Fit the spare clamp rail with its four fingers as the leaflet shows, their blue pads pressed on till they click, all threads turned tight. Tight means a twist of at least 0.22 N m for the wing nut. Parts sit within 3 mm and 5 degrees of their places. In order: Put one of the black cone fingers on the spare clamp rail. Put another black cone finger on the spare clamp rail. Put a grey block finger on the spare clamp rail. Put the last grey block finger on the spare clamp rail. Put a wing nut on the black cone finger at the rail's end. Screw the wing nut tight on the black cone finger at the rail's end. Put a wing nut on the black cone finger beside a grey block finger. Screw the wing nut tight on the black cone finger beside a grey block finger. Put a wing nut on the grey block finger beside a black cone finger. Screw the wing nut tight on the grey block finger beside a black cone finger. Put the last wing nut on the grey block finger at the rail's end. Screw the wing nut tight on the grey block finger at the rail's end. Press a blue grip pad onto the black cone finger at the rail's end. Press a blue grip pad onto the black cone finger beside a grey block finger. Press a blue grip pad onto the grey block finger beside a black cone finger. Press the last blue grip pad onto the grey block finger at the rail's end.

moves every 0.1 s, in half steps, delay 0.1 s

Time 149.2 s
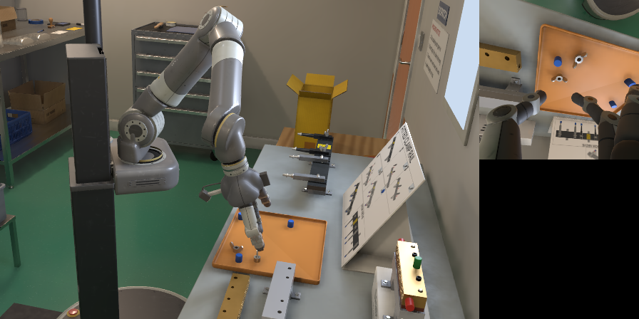C523 R524663524534594500501500600047t500464676i530624658m500534678r470624657e494557613

R497500500
hold
hold
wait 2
R500512500
R500526500
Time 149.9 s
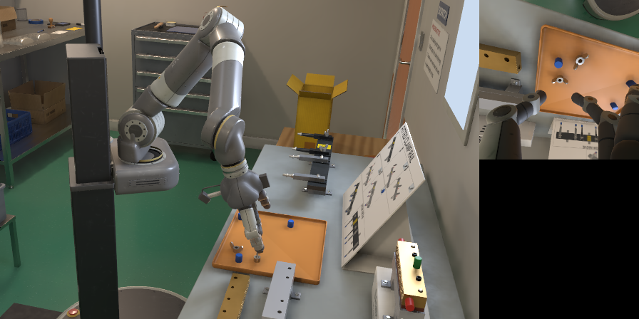C523 R524665524534594500501500600047t500464676i530624658m500534678r470624657e494557613

R500534500500502500500
R499536501
R499532501
R497526500
R497520500
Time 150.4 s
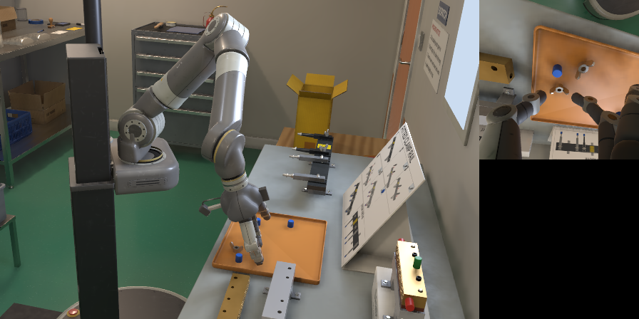C523 R524673524534594499502500600047t500464676i530624658m500534678r470624657e498561611

R500512500
R500504500
hold
R497500500
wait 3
Rt500505500m500496500
hold
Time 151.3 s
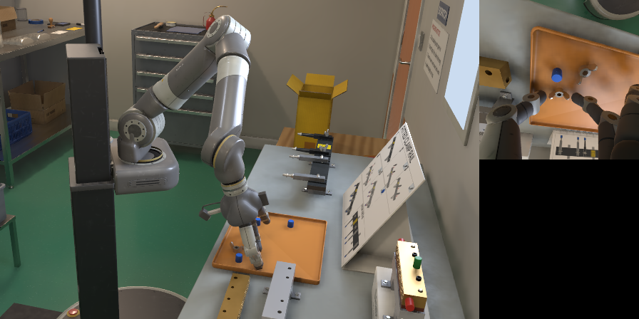C523 R524675524534594499502500600045t500465676i530624658m500533678r470624657e499561610

Rt500505500m500496500
Rt500505500m500496500
Rt500505500m500496500
Rt500501500m500499500
Rt500509497i500499501m500486496r500497503
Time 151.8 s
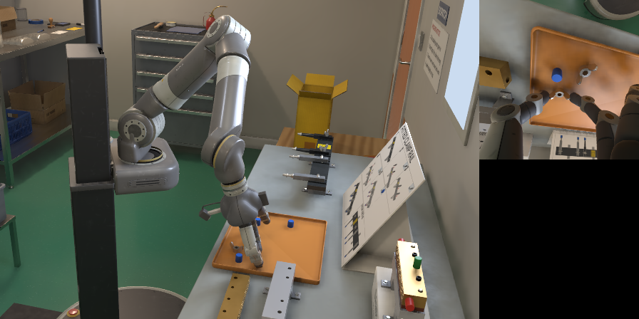C523 R524675524534594499502500600036t500470676i530624658m500530678r470624657e499561610

Rt500519493i500496504m500471489r500493506
Rt500526490i500492507m500462483r500493506
Ri500491507r500492506
Rt500525490i500492506m500462483r500492506
Ri500492506r500492506
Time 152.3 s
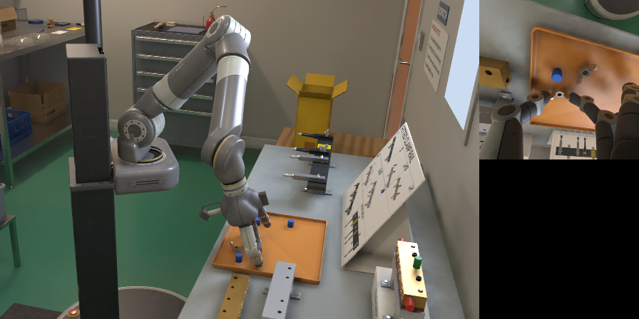C523 R524675524534594499502500600032t500472675i530614666m500527677r470615665e499561610

Rt500523491i500492505m500465485r500492505
Rt500517494i500492505m500473490r500492505
Rt500511497m500481494r500492505
R499488501i500494503m500482495r500492505
R499466501t500511497r500493504
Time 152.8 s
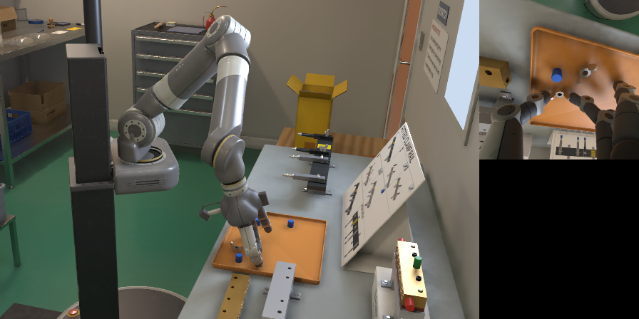C523 R524674524534594499502500600033t500472676i530604672m500528678r470602673e498561611

R503448509i500496502r500496502
R509440524496500501500i500496502
R518444543493496504500t500513496m500479493r500499500e461462561
R526454560491492505500t500514495i500497501m500477492r500499500e455462569
R529462566489492505500t500517494m500474490r500498501e462470577
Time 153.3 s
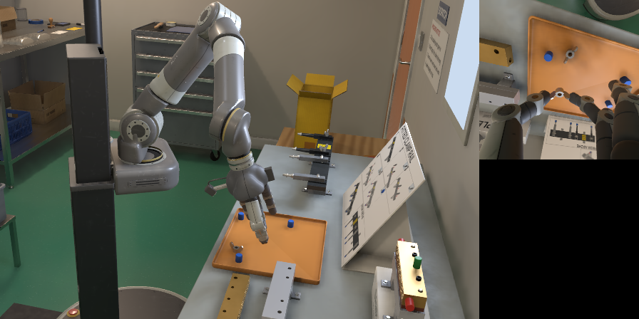C523 R528660533532595495499505600033t500472676i530597675m500528678r470598675e489552624

R530472570487490507500t500518494i500498501m500472489r500497501
R530478570487490507500t500519493i500498501m500470488
R532482569489490505500t500517494i500497501m500473490r500498501
R534486575487488504500t500511497i500497501m500481494r500497501
R536488579487486504500m500482494r500499500e489510585
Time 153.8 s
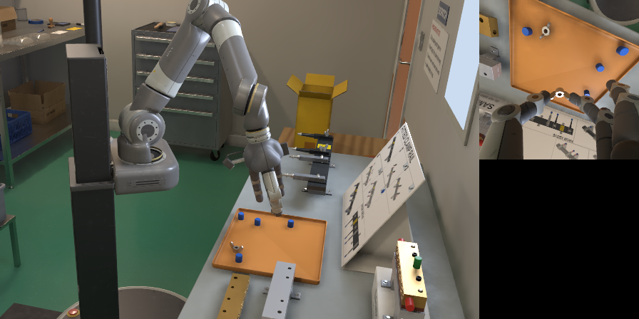C523 R537654553528595486489518598033t500472675i530594677m500528678r470594677e481549646

R537488586491484503500e508530596
R541490593496482501500i500501500e521548604
R544488593499480501500t500514496m500478493r500501500e522556600
R542488592501480501500t500517495m500474491e516556587
R542488592503478500500t500519493m500470488r500501500e495536565
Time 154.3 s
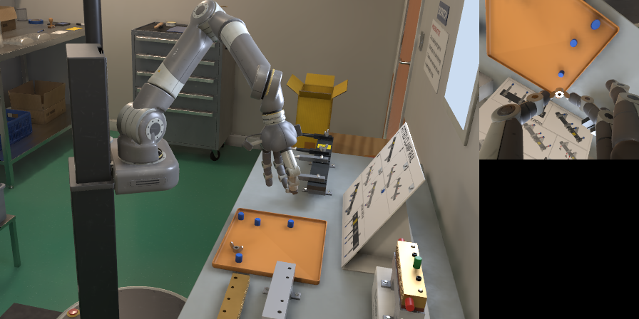C523 R548650578529595486472522593033t500472676i530594677m500528678r470594676e484561673

R542488592503478497500t500522492m500467486
R541486593503478497500t500520492m500468487
R539488592504478499500t500516495i500499500m500480493r500499500
R541488590508478500500t500510498m500492499
R541488588513476502500t500493505i500530480m500513509r500530481
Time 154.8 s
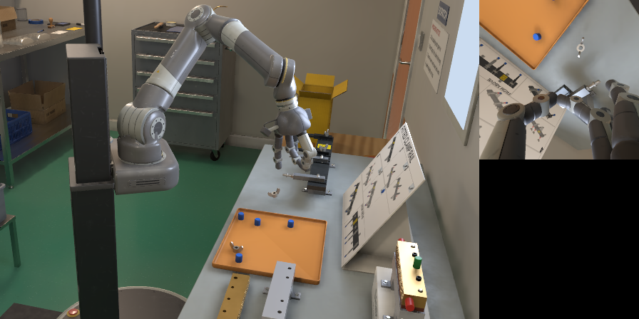C523 R560647605532595495453520586000t500486672i530593677m500505670r470594677e476563683

R525492553510484502500t500496504i500531480m500509508r500531480
Rt500499503m500506506
Ri500509493m500499502
R499500499500500500500t500504500m500496500
Rt500505500m500495500
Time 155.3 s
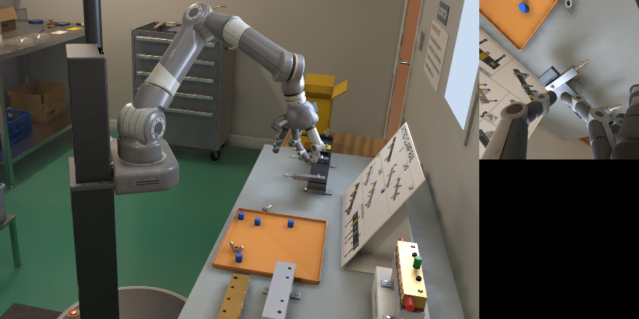C523 R564646612531595501447516583004t500484676i530625657m500511678r470620661e476562682

Rt500505500m500495500
Rt500504500
Rt500501500m500497499
R497492500t500501499m500497498
R497474500t500498499m500501498
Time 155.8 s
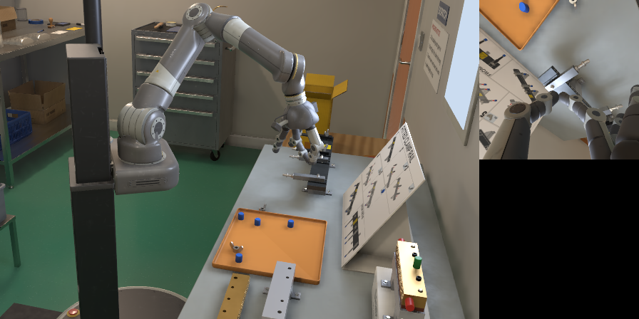C523 R564645612531595501447516583000t500487676i530625657m500508678r470620661e475562682

R492466497t500495500m500507500
R485474490500498500500t500494500m500508500
R474488484498492504500m500507501
R460508475497486508500
R447526467495480513500
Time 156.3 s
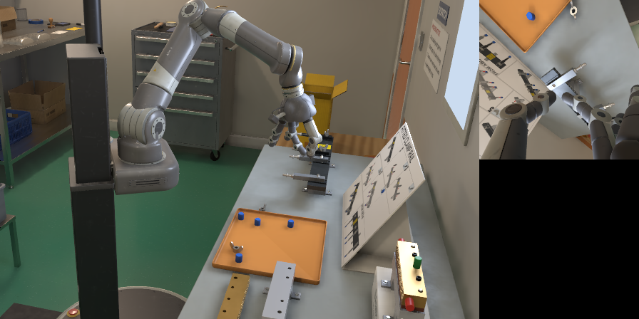C523 R558641609528596502442516580011t500482676i530625657m500516678r470620661e472558679

R438540463494476514500
R438546463492474515500e498478466
R439550464495472518500e508482459
R442548464498474521500e521490461
R446548466498476524500e528498468
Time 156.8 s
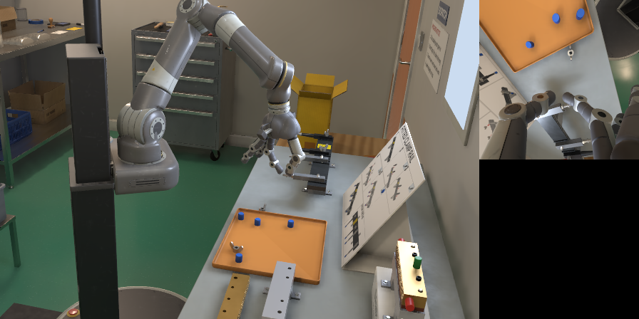C523 R541653598512599502422508562012t500481676i530625657m500517678r470620661e474553669

R451544472495478521500e526502478
R463536478497484514500
R472528485497492508500
R486526491
R496520498
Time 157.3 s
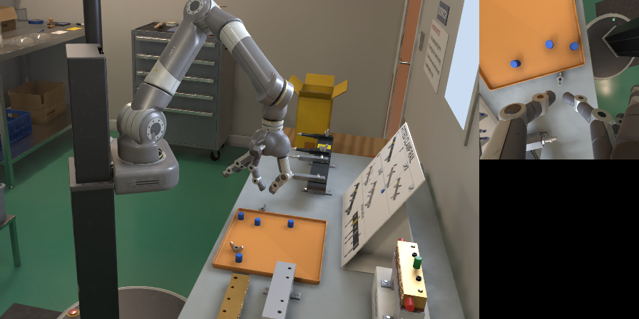C523 R532663593500600500414500551012t500481676i530625657m500517678r470620661e479554665

hold
R497502500
hold
hold
hold
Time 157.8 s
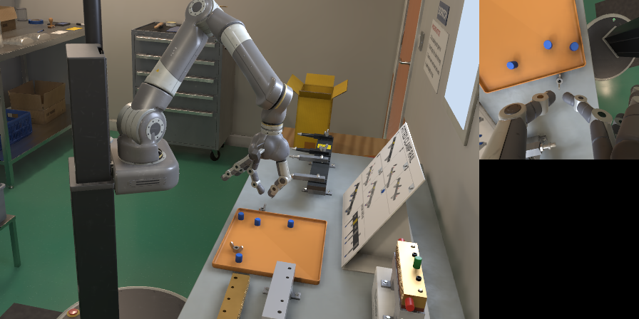C523 R532665593500600500414500551012t500481676i530625657m500517678r470620661e480554666

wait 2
R499512499500498500500
R499526499500496500500
R500532500499496499500
R499534501
R497530500
R497526500
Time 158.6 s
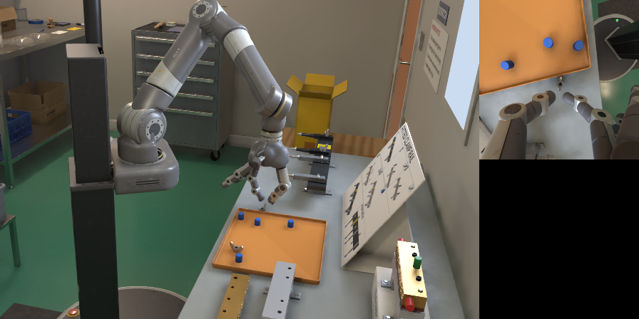C523 R532672593500600500413500549012t500481676i530625657m500517678r470620661e484557666

R497518500
R497512500
hold
hold
hold
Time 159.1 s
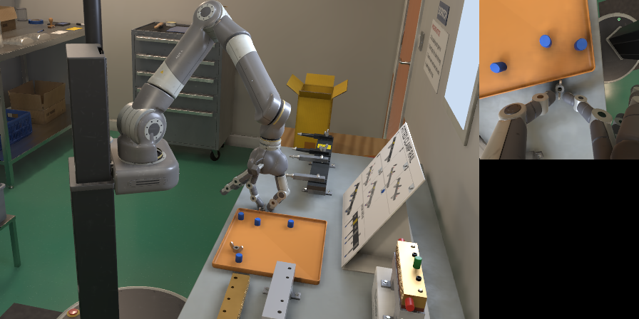C523 R532676593500600500413500549012t500481676i530625657m500517678r470620661e486558665

Rt500504500m500495500
Rt500505500
Rm500494500
Rt500505500m500494500
Rt500505500m500494500
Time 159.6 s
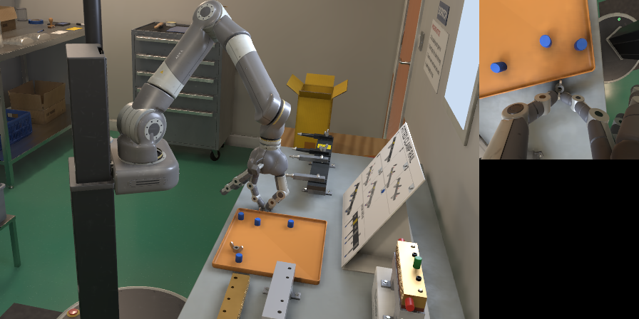C523 R532676593500600499413500549002t500486676i530625657m500511679r470620661e485558665

Rt500504499i500499501m500493497r500504496
Rt500512494i500495505m500479489r500501499
Rt500521488i500493506m500467479r500498502
Rt500523487i500492506m500464477r500495504
Rt500523487i500491507m500463477r500493505
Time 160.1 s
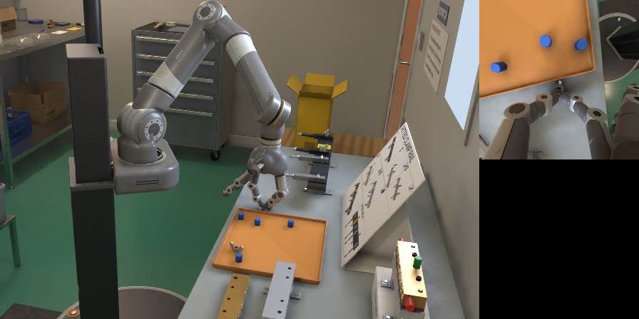C523 R532676593500600499413500549000t500489675i530616664m500509678r470617664e485558665

Rt500523488i500494504r500493505
Ri500497502r500493504
Ri500499500r500493504
R500496500r500493504
R500478500i500503498r500492504
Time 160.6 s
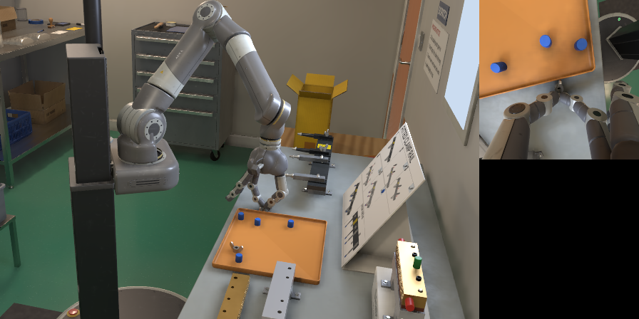C523 R532676593500600499413500549000t500489675i530603673m500509678r470605671e485558666

R499458501
R501442507501498499500r500494503
R508436512500498497500r500494503e456478503
R513440520497494494500
R519446529496486490500
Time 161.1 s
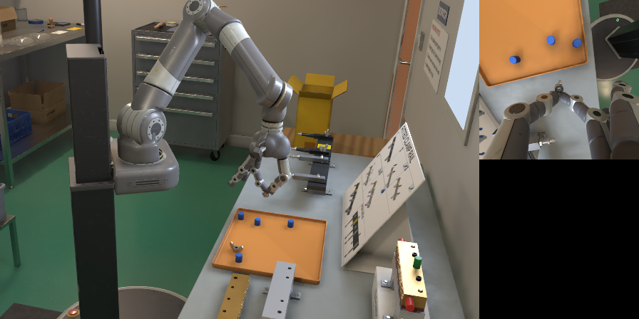C523 R535661596503600499412503547000t500489675i530605672m500509678r470596676e475553667

R526450539496480484500
R530456546494478481500
R534464553494476479500
R539470559494474479500
R545474562494474479500e451492513
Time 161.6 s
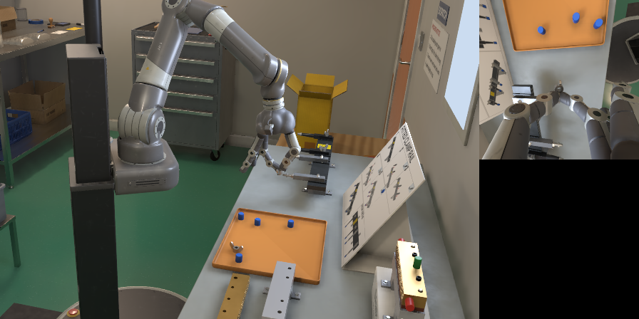C523 R544649610521598496406522526000t500489675i530605672m500509678r470595676e458549673

R549478567496472481500
R551482572497470494500
R554484573498470510500
R554486570498472518500
R552488564499472520500
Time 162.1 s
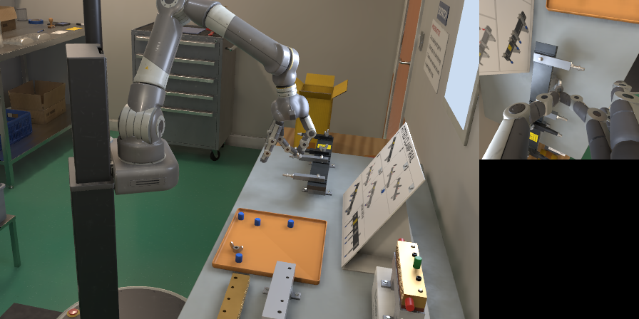C523 R559644630522598499402522499000t500489675i530605672m500509678r470595676e459550674

R550490562499474523500
R550492562499474523500
R549496564499474520500
R545498562499476517500
R538506552498482510500
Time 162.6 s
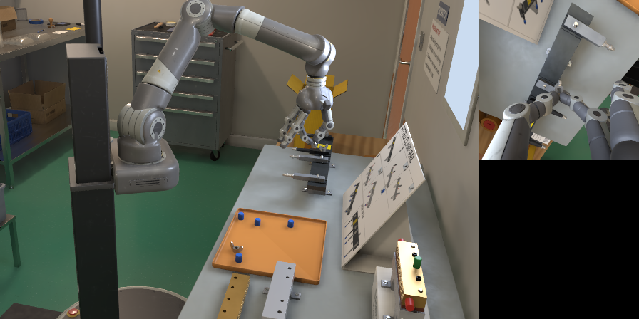C523 R572642648501600500403501474000t500489675i530605672m500509678r470595676e477558675

R529514536500490503500
R512518519
R503518506501498499500
R499514501
R497506500501500499500
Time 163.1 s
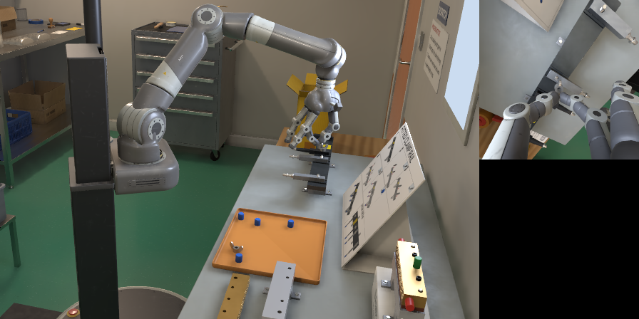C523 R576647653499600499405499469000t500489675i530605672m500509678r470595676e482562677

hold
R499500499
hold
hold
hold
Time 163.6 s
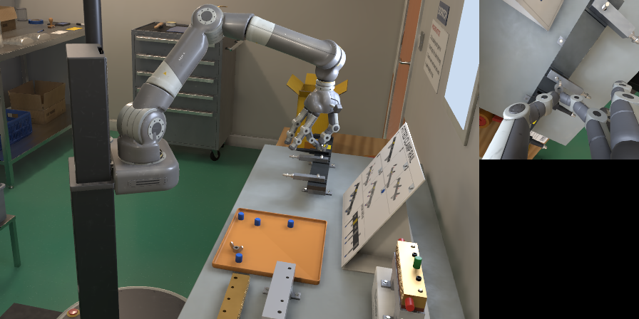C523 R576647653500600500405500469000t500489675i530605672m500509678r470595676e482562677

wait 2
R504502496497500506500
R510508490495500513500
R513514491495500513500
R507514493498500510500
R502508496
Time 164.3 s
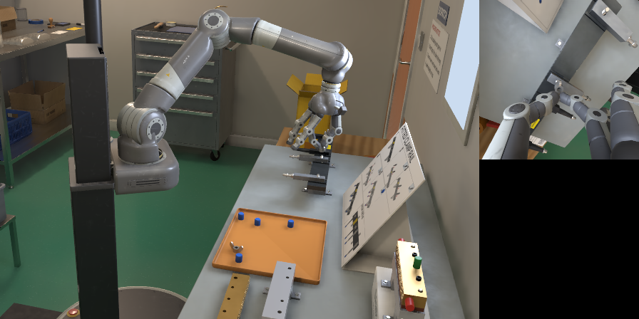C523 R579650652492600497405491469000t500489675i530605672m500509678r470595676e489567676

R501508499499500501500
R500508500
R497508500500500500500
R497508497
R499506499
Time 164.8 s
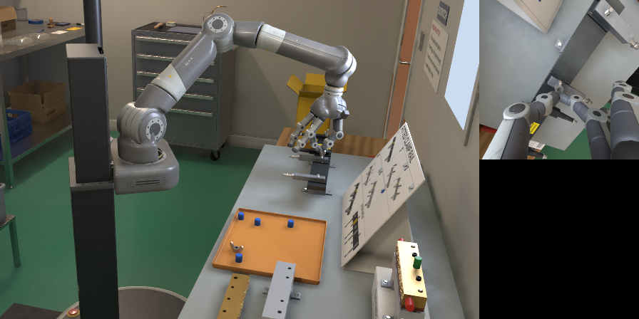C523 R579652651490599496405489469000t500489675i530605672m500509678r470595676e491569677

R499506501
R499506499
hold
hold
Rt500511495i500501499m500480490
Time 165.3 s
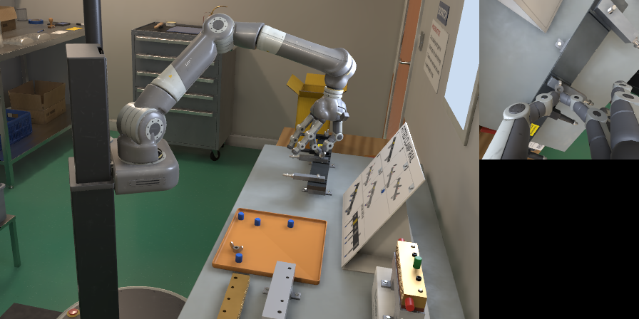C523 R579653651490599497405489469000t500488675i530605672m500509678r470595676e491569677

Rt500501500i500501500m500499500
Rt500499500i500501500m500501500
Rt500498500m500502500
Rt500497499m500503499
Rt500491500i500505496m500509500r500509496
Rt500480500i500512491m500517500r500517491
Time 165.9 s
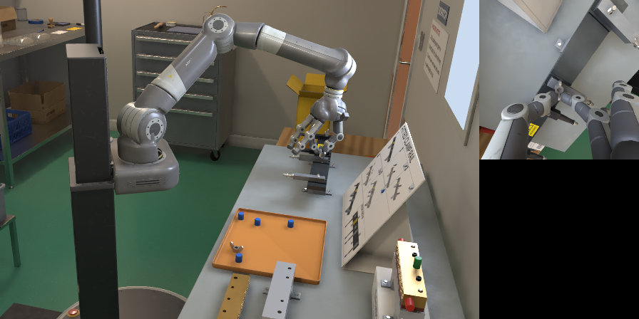C523 R579653651490599496405489469007t500484675i530605672m500514678r470597676e491569677

Rt500476501i500510493m500522500r500521487
Rt500484501i500516488m500516500r500518487
Rr500512491
Ri500507494r500508493
Ri500505495r500505496
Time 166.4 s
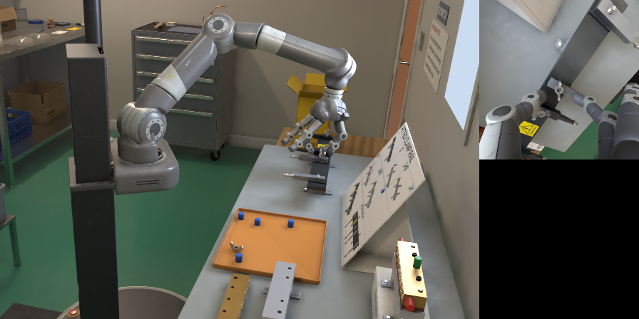C523 R579653651490599497405489469049t500463676i530620661m500535678r470623659e491569677

Ri500504496
Rr500504496
Rr500502498
hold
Rr500503497
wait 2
R500492492
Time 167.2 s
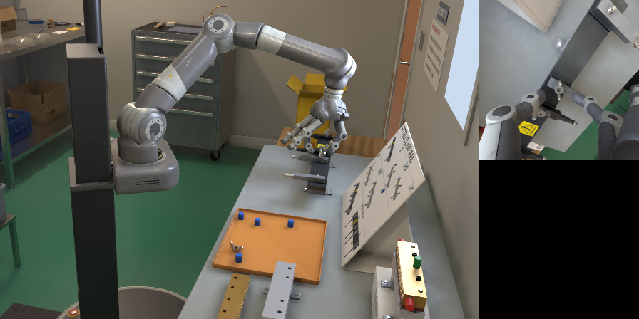C523 R579653651490599497405489469049t500463676i530624657m500535678r470622659e491569677

R502486482
R499488476501500499500
R495496474
R489500477500500497500
R485500475500500497500
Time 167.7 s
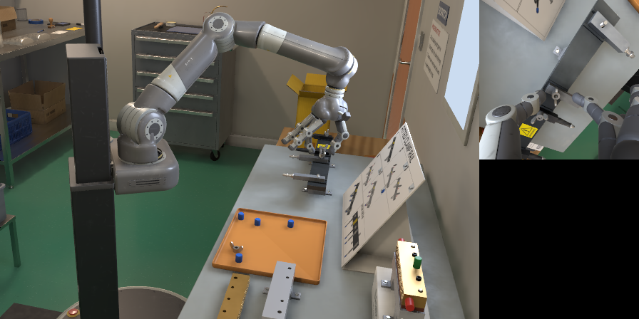C523 R579651645491600497405491469049t500463676i530624657m500535678r470622659e491567675

R471500469
R460500463
R450498481
R445498505
R458500534t500502499
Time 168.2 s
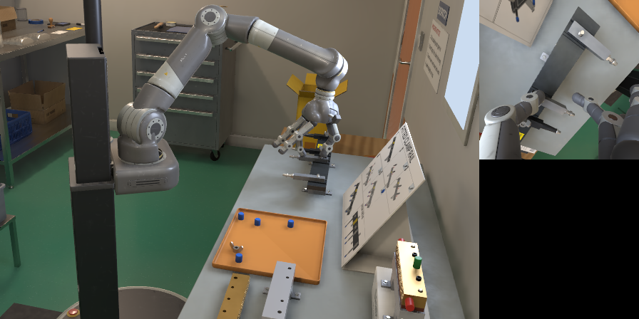C523 R568651640492600497405492469051t500461676i530624657m500535678r470622659e482561674

R480500552
R510500554t500502499
R533502544
R549502517
R553502486
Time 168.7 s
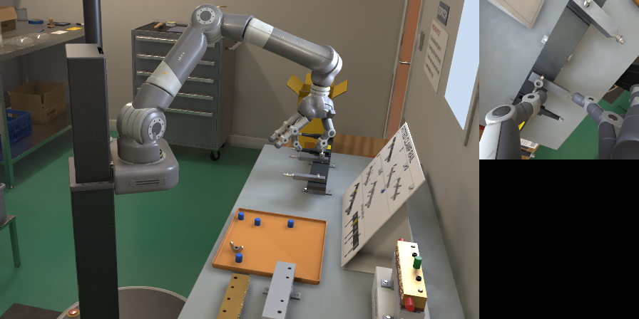C523 R572652651492600497405491469047t500465675i530624657m500535678r470622659e484564678

R537500460t500497501
R515500445t500496501
R483500447
R460500458
R447498487
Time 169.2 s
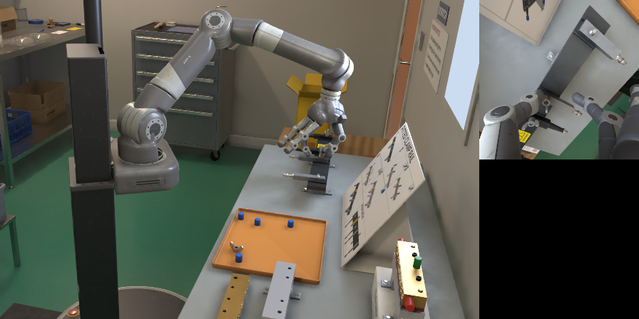C523 R573652640492600497405491469053t500460676i530624657m500535678r470622659e487563673

R446498515
R465500541t500503500
R488500555
R518500552t500503500
R540500537
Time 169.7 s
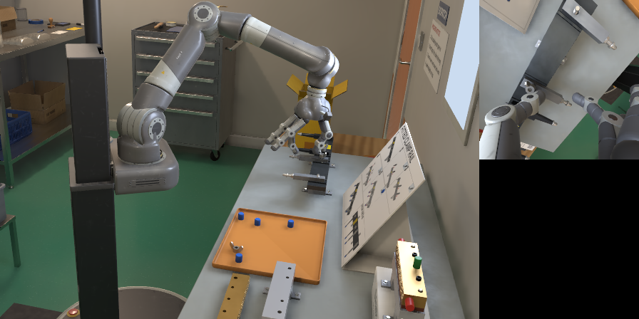C523 R567652648492600497405492470048t500464676i530624657m500535678r470622659e480561677

R552502509
R549502479
R528500454t500497500
R505500444
R476500451t500497500
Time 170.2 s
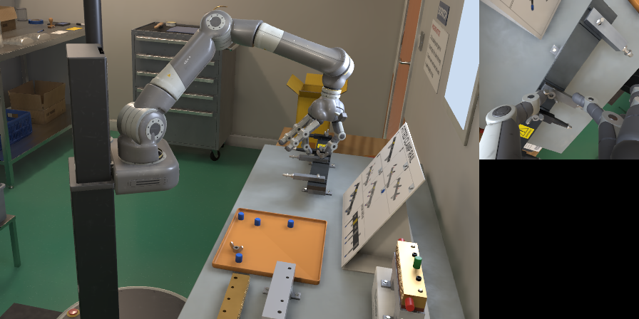C523 R577652643491600497405491469050t500462676i530624657m500535678r470622659e489566674

R454498466
R445498497
R448500524t500502500
R472500546t500503500
R498500557t500504500
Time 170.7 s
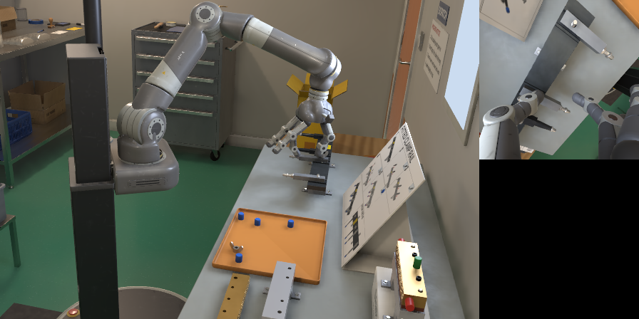C523 R566652644492600497405492470052t500461676i530624657m500535678r470622659e480560676

R527502549t500503500
R546502531
R551502499
R546500470t500497500
R523500451
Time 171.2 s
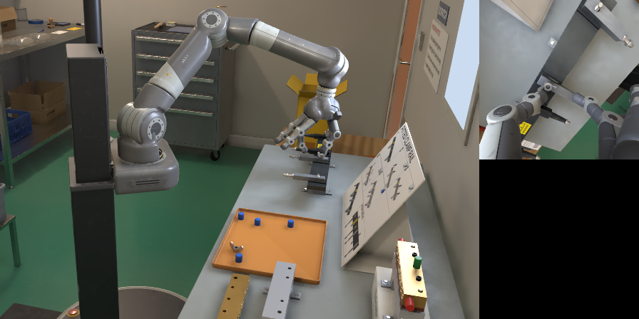C523 R576652648491600497405491469047t500465676i530624657m500535678r470622659e488566676

R496500443t500496500
R466498455
R448498474
R446498507
R455500534t500503500
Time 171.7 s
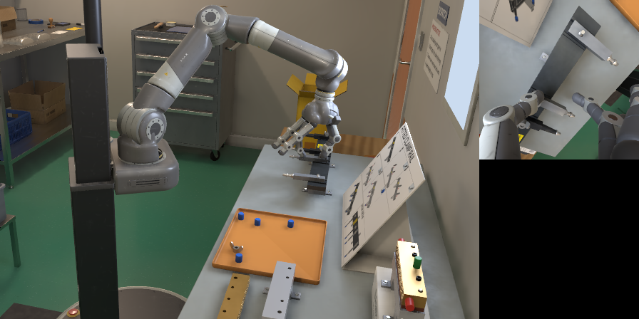C523 R568652640492600498405492469053t500459676i530624657m500535678r470622659e483561674

R480500549
R507500557t500504500
R534502545
R549502523
R550502489
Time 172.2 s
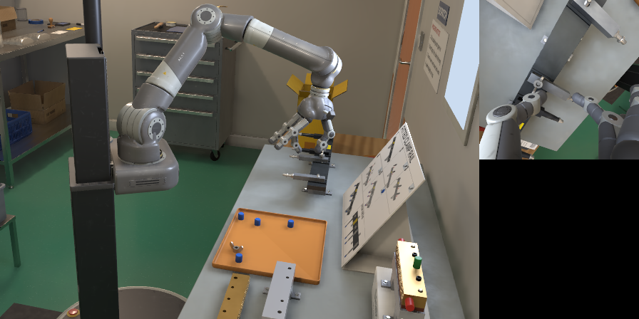C523 R572652651492600497405491469047t500465676i530624657m500535678r470622659e484564678

R541500465t500497501
R518500455t500496501
R497502459
R481502468t500498500
R474502475
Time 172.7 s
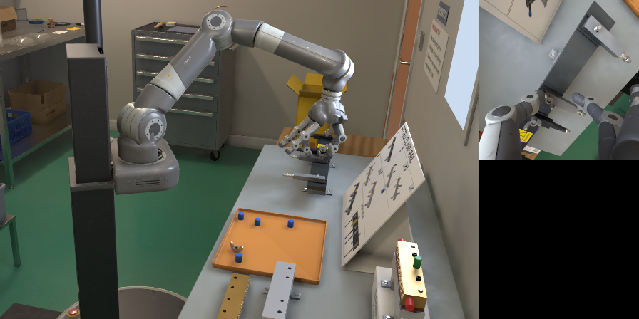C523 R576653642492600497405491469052t500460677i530624657m500535678r470622659e489565674

R472500485t500501499
R472500491t500504499
R475500499t500505499
R479500504t500508499
Rt500510499
